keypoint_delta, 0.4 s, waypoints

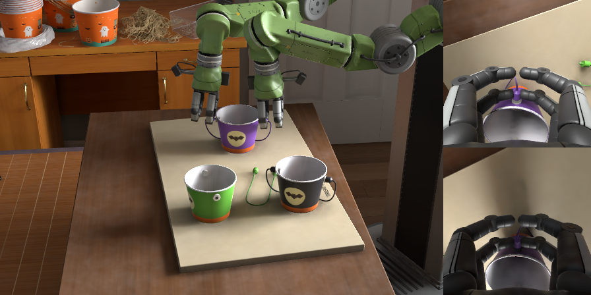R -57 838 1650, -11 99 -7, 12 9 99, 3, tips 18 -10 131, 18 9 130, -18 11 131, -18 -11 131. L 115 839 1630, 11 99 7, -12 8 -99, 4, tips 19 10 131, 18 -10 130, -18 -11 131, -18 11 131. Base. Camera 924, -1 49 87, 100 1 0

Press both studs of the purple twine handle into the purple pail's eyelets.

R508503499501501504500501496t500500500i500500500m500477485r500523485 L493500500501499505499500496i500500500m500518489r500482489 B500500500
